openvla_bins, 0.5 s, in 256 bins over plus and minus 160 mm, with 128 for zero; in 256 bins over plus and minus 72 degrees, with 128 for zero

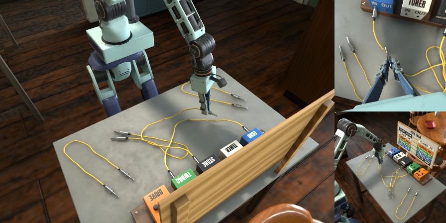R 157 -12 919, 17 71 69, -50 66 -56, 12. Base. Camera 769, -2 -66 -75

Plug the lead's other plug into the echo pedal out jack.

183 155 125 129 157 162 0 128 128 128
